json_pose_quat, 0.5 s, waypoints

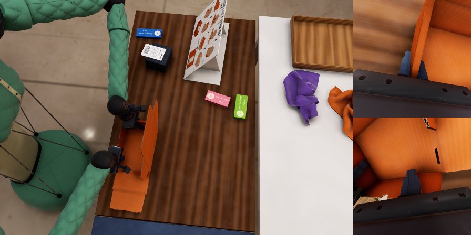R 584 -82 41, 16 37 -91, -15 -91 -40, 0. L 645 94 26, 42 -2 -91, -3 -100 0, 9. Base. Camera 876 -509 1480, -4 42 -91, 99 11 0
{"right": {"position": [0.584, -0.082, 0.041], "rotation": [0.198, -0.974, 0.090, -0.066], "gripper": 0.000}, "left": {"position": [0.645, 0.094, 0.026], "rotation": [0.005, 0.977, -0.016, 0.214], "gripper": 0.009}, "base": [0.000, 0.000, 0.000]}

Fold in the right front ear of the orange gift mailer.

{"right": {"position": [0.618, -0.118, 0.071], "rotation": [0.198, -0.974, 0.091, -0.067]}, "left": {"position": [0.645, 0.095, 0.018], "rotation": [0.003, 0.974, -0.010, 0.227], "gripper": 0.000}, "base": [0.000, 0.000, 0.001]}
